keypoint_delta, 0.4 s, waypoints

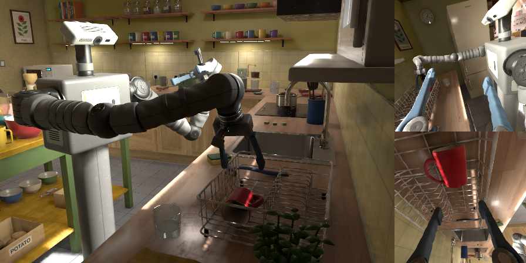R 128 327 896, 25 90 36, -92 10 39, 95. L -50 113 1395, -48 7 -88, -79 41 46, 124. Camera 492, 0 25 97, 100 1 0

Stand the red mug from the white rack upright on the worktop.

R450497408538464483548515478 L500500500
